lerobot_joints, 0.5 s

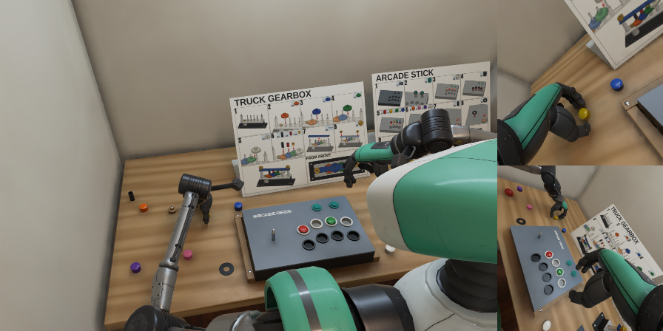R joints 98 53 -73 129 -102 75 -140, 419 -57 206, 1 0 -100, 79 61 1, 45, tips 15 17 124, 24 76 126, 6 77 125, -10 40 66, -21 39 60. L joints 40 47 -26 96 41 -72 22, 590 312 21, 0 1 -100, -100 1 0, 40, tips 15 -20 124, 24 -74 125, 6 -75 125, -10 -40 66, -21 -39 60. Torso joints 238. Base. Camera -159 308 789, 77 -13 -63, -18 -98 -2
{"right_j1.pos": 98.4, "right_j2.pos": 52.7, "right_j3.pos": -72.8, "right_j4.pos": 128.8, "right_j5.pos": -102.2, "right_j6.pos": 74.7, "right_j7.pos": -139.5, "right_grip.pos": 47, "right_thumb_x.pos": 14.8, "right_thumb_y.pos": 17.0, "right_thumb_z.pos": 124.4, "right_index_x.pos": 23.8, "right_index_y.pos": 76.3, "right_index_z.pos": 125.6, "right_middle_x.pos": 6.0, "right_middle_y.pos": 77.4, "right_middle_z.pos": 125.0, "right_ring_x.pos": -9.7, "right_ring_y.pos": 40.1, "right_ring_z.pos": 66.0, "right_little_x.pos": -21.0, "right_little_y.pos": 38.7, "right_little_z.pos": 59.9, "left_j1.pos": 39.8, "left_j2.pos": 47.3, "left_j3.pos": -25.7, "left_j4.pos": 95.9, "left_j5.pos": 41.4, "left_j6.pos": -71.6, "left_j7.pos": 21.9, "left_grip.pos": 41, "left_thumb_x.pos": 14.6, "left_thumb_y.pos": -19.6, "left_thumb_z.pos": 124.2, "left_index_x.pos": 24.1, "left_index_y.pos": -74.1, "left_index_z.pos": 125.2, "left_middle_x.pos": 6.2, "left_middle_y.pos": -74.7, "left_middle_z.pos": 125.1, "left_ring_x.pos": -9.7, "left_ring_y.pos": -40.4, "left_ring_z.pos": 66.2, "left_little_x.pos": -21.0, "left_little_y.pos": -38.7, "left_little_z.pos": 59.9, "t1.pos": 238.4, "forward.pos": 0.0, "left.pos": 0.0, "turn_left.pos": 0.0}

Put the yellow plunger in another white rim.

{"right_j1.pos": 98.1, "right_j2.pos": 54.0, "right_j3.pos": -72.6, "right_j4.pos": 129.1, "right_j5.pos": -101.7, "right_j6.pos": 74.4, "right_j7.pos": -140.4, "right_grip.pos": 47, "right_thumb_x.pos": 15.2, "right_thumb_y.pos": 16.5, "right_thumb_z.pos": 124.7, "right_index_x.pos": 23.8, "right_index_y.pos": 76.4, "right_index_z.pos": 125.7, "right_middle_x.pos": 5.9, "right_middle_y.pos": 77.4, "right_middle_z.pos": 124.9, "right_ring_x.pos": -9.8, "right_ring_y.pos": 40.3, "right_ring_z.pos": 65.5, "right_little_x.pos": -20.7, "right_little_y.pos": 38.6, "right_little_z.pos": 60.0, "left_j1.pos": 39.3, "left_j2.pos": 47.0, "left_j3.pos": -25.9, "left_j4.pos": 95.4, "left_j5.pos": 40.9, "left_j6.pos": -70.7, "left_j7.pos": 21.9, "left_grip.pos": 39, "left_thumb_x.pos": 14.6, "left_thumb_y.pos": -22.1, "left_thumb_z.pos": 124.2, "left_index_x.pos": 24.0, "left_index_y.pos": -71.6, "left_index_z.pos": 125.1, "left_middle_x.pos": 6.2, "left_middle_y.pos": -72.2, "left_middle_z.pos": 125.1, "left_ring_x.pos": -9.7, "left_ring_y.pos": -40.4, "left_ring_z.pos": 66.2, "left_little_x.pos": -20.7, "left_little_y.pos": -38.6, "left_little_z.pos": 59.9, "t1.pos": 238.4, "forward.pos": 0.0, "left.pos": 0.0, "turn_left.pos": 0.0}
